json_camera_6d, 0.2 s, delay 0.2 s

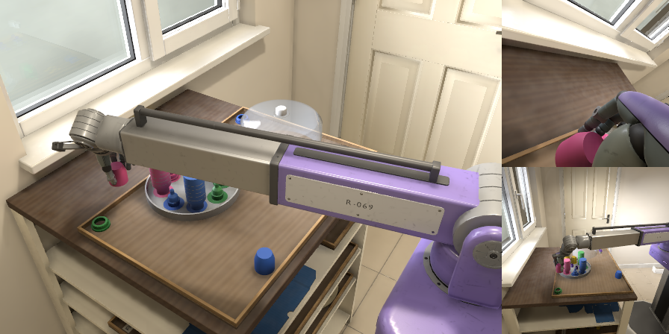R -339 13 1185, 4 79 61, 0 -61 79, 42, tips 15 17 122, 22 74 123, 4 74 123, -12 68 120, -28 71 108. Base. Camera 856, -3 -79 -61
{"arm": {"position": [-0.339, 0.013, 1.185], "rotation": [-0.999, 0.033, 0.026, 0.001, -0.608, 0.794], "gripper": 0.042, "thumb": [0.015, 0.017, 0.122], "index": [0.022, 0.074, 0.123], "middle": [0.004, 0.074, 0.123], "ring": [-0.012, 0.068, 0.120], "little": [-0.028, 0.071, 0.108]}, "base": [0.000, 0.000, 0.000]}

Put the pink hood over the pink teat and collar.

{"arm": {"position": [-0.309, -0.046, 1.185], "rotation": [-0.955, 0.214, -0.207, -0.295, -0.574, 0.764], "gripper": 0.027, "thumb": [0.016, 0.021, 0.122], "index": [0.021, 0.072, 0.123], "middle": [0.004, 0.073, 0.123], "ring": [-0.013, 0.068, 0.120], "little": [-0.028, 0.072, 0.108]}, "base": [0.000, 0.000, 0.000]}
